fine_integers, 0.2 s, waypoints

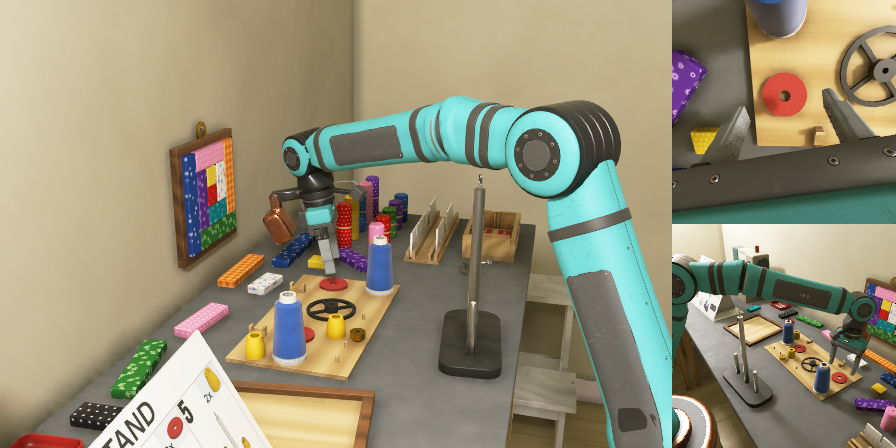R 796 -221 66, -17 -9 -98, -50 87 0, 78. Base. Camera 30 867 572, 54 -78 -31, -82 -57 0
79554,-22057,6570,7596,-28527,674,7828,0,0,0

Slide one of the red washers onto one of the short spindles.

79389,-22170,2370,7596,-28525,671,7828,-8,-4,1
